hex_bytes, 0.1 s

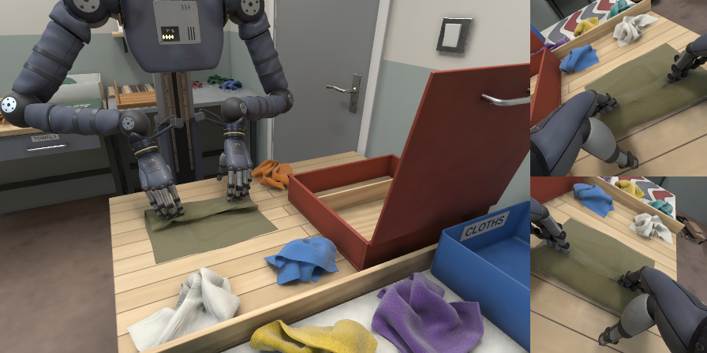R -243 465 752, 17 96 21, 41 13 -90, 91, tips 15 -6 125, 21 100 126, 4 100 125, -12 100 121, -28 100 105. L -110 456 812, -28 96 1, -42 -13 90, 89, tips 15 5 125, 21 -99 125, 4 -99 125, -12 -100 121, -28 -99 105. Base. Camera 1304, 0 46 89, 100 -1 0

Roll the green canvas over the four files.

8008008008008008000EC8008008008008008008008008008008008008008008007FF7FA802800800800106800800800800800800800800800800800800800800800800800800
